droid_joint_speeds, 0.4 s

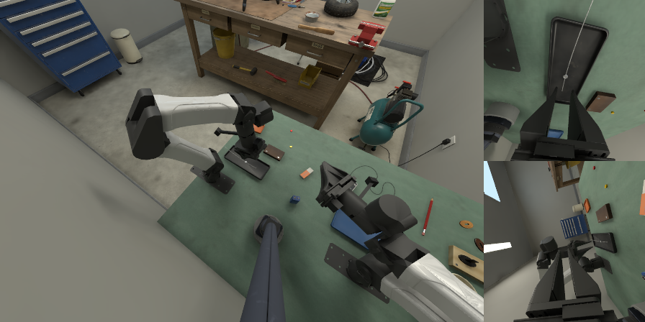R joints 57 -50 169 -22 80 -88, 238 -47 180, 38 92 -11, -9 -8 -99, 13. L joints 28 -29 139 63 75 -63, 193 223 61, -1 -29 -96, 100 -3 0, 25. Camera -105 37 628, 41 28 -87, 56 -83 0

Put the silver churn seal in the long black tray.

[0.00, 0.00, 0.00, 0.00, 0.00, 0.00, 0.83, -0.17, -0.03, -0.49, 0.57, -0.01, -0.17, 0.59]
